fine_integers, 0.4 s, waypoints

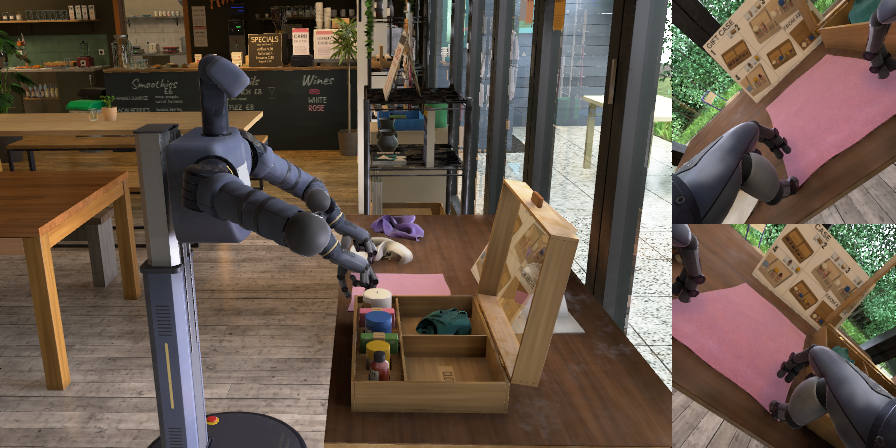R 424 -103 43, 8 1 -100, 99 7 8, 34, tips 15 23 124, 23 71 125, 6 72 125, -10 40 66, -21 39 60. L 423 109 44, 8 0 -100, -99 7 -8, 34, tips 15 -22 124, 24 -71 125, 6 -71 125, -10 -40 66, -21 -39 59. Base. Camera 470 -1740 743, -6 95 -30, 100 6 -2
42358,-10328,4315,21006,22569,964,3371,1512,2255,12447,2341,7093,12545,605,7161,12507,-981,4007,6616,-2149,3865,5962,42260,10881,4420,-21064,22513,-861,3390,1503,-2224,12414,2369,-7123,12518,627,-7106,12542,-980,-4019,6582,-2146,-3859,5921,0,0,0

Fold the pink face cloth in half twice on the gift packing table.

42200,-10404,1944,21020,22556,960,3407,1527,2240,12449,2390,7128,12547,600,7196,12524,-986,4021,6673,-2127,3856,5958,42006,10896,1889,-21064,22509,-882,3396,1516,-2219,12411,2365,-7108,12534,629,-7115,12528,-989,-4006,6636,-2126,-3860,5917,-1,0,5
